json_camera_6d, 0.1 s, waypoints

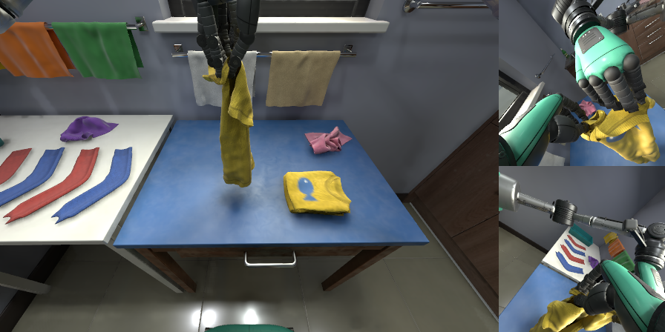R -40 -151 275, -18 68 71, -98 -20 -6, 0, tips 14 36 125, 21 50 125, 4 52 126, -12 47 122, -27 49 110. L -45 -229 356, 16 68 72, -98 22 2, 0, tips 17 -47 124, 23 -61 126, 2 -49 125, -12 -48 122, -28 -50 109. Base. Head 0 33. Camera 1218, 0 -70 -71
{"right": {"position": [-0.040, -0.151, 0.275], "rotation": [-0.101, 0.705, -0.702, -0.979, -0.197, -0.058], "gripper": 0.000, "thumb": [0.014, 0.036, 0.125], "index": [0.021, 0.050, 0.125], "middle": [0.004, 0.052, 0.126], "ring": [-0.012, 0.047, 0.122], "little": [-0.027, 0.049, 0.110]}, "left": {"position": [-0.045, -0.229, 0.356], "rotation": [0.142, 0.702, -0.698, -0.976, 0.215, 0.018], "gripper": 0.000, "thumb": [0.017, -0.047, 0.124], "index": [0.023, -0.061, 0.126], "middle": [0.002, -0.049, 0.125], "ring": [-0.012, -0.048, 0.122], "little": [-0.028, -0.050, 0.109]}, "base": [0.000, 0.000, 0.000], "head": [-0.001, 0.577]}

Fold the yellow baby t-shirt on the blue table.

{"right": {"position": [-0.022, -0.151, 0.275], "rotation": [-0.105, 0.704, -0.703, -0.978, -0.201, -0.056], "gripper": 0.000, "thumb": [0.020, 0.076, 0.104], "index": [0.018, 0.028, 0.115], "middle": [0.005, 0.040, 0.120], "ring": [-0.012, 0.047, 0.122], "little": [-0.027, 0.049, 0.110]}, "left": {"position": [-0.027, -0.229, 0.356], "rotation": [0.140, 0.703, -0.698, -0.977, 0.212, 0.018], "gripper": 0.000, "thumb": [0.020, -0.080, 0.103], "index": [0.020, -0.039, 0.117], "middle": [0.005, -0.040, 0.120], "ring": [-0.012, -0.050, 0.121], "little": [-0.028, -0.051, 0.109]}, "base": [0.000, -0.001, 0.000], "head": [-0.006, 0.577]}
